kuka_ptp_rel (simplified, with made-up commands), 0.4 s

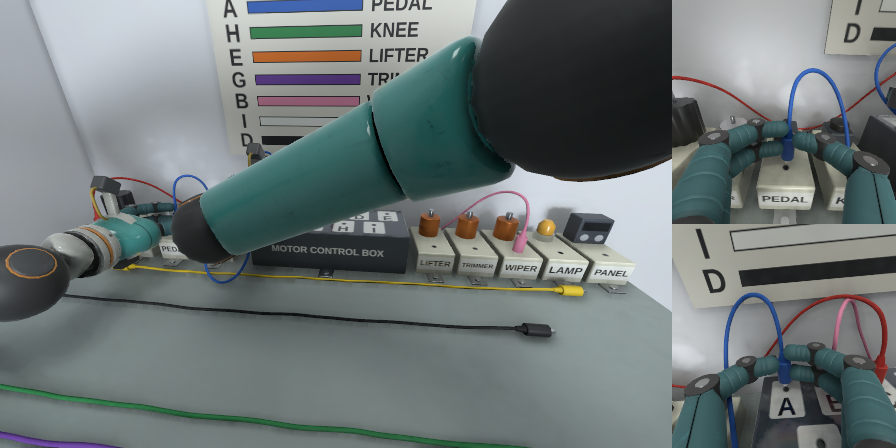R joints 85 2 -97 46 0 -74 -152, 693 33 910, 97 -23 -13, -23 -97 -3, 6, tips 0 -13 129, 12 8 131, -12 12 131. L joints 69 53 -95 83 -45 -47 -133, 676 216 879, 97 -22 -10, -22 -98 -3, 5, tips 0 17 130, 12 -4 131, -12 -7 132. Torso joints 477. Base. Head -7 25. Camera 200 -11 1064, 90 -11 -42, -12 -99 0

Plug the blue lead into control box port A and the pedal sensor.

R: PTP_REL {A1 -1.05, A2 -1.58, A3 -0.47, A4 -3.30, A5 -0.62, A6 1.62, A7 0.72}
R: GRIP(0.0)
L: PTP_REL {A1 -0.91, A2 -1.09, A3 0.06, A4 -1.95, A5 -1.44, A6 0.19, A7 1.30}
L: GRIP(0.0)
